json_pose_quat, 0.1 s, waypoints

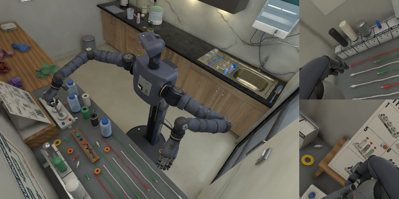R 627 -390 1087, 0 0 -100, 99 11 0, 2, tips 15 35 124, 16 60 126, 7 44 66, -10 42 59, -22 41 53. L 360 429 1211, 0 0 -100, -94 -34 0, 96, tips 15 12 123, 21 -106 124, 4 -106 125, -13 -107 122, -28 -104 102. Base. Camera 743 583 2079, -52 -43 -74, -72 69 11
{"right": {"position": [0.627, -0.390, 1.087], "rotation": [0.001, -0.666, -0.746, 0.000], "gripper": 0.002, "thumb": [0.015, 0.035, 0.124], "index": [0.016, 0.060, 0.126], "middle": [0.007, 0.044, 0.066], "ring": [-0.010, 0.042, 0.059], "little": [-0.022, 0.041, 0.053]}, "left": {"position": [0.360, 0.429, 1.211], "rotation": [0.001, 0.818, -0.575, 0.001], "gripper": 0.096, "thumb": [0.015, 0.012, 0.123], "index": [0.021, -0.106, 0.124], "middle": [0.004, -0.106, 0.125], "ring": [-0.013, -0.107, 0.122], "little": [-0.028, -0.104, 0.102]}, "base": [0.000, 0.000, 0.000]}

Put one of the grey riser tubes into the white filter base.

{"right": {"position": [0.622, -0.408, 1.085], "gripper": 0.000, "thumb": [0.016, 0.040, 0.123], "index": [0.016, 0.055, 0.124], "middle": [0.006, 0.045, 0.065], "ring": [-0.010, 0.042, 0.058]}, "left": {"rotation": [0.001, 0.818, -0.576, 0.000]}}
